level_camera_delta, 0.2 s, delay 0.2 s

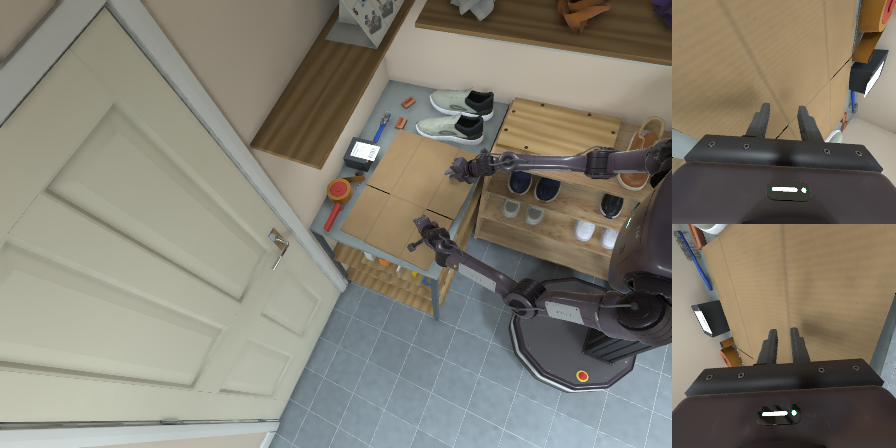R 128 1516 908, -57 74 35, 63 67 -39, 18. L -17 1509 686, -30 74 60, -33 -67 66, 40. Base. Camera 2394, -21 88 43, 97 23 0

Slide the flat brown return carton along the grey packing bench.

R499523498500499500500 L500526496500500500500 B500500500
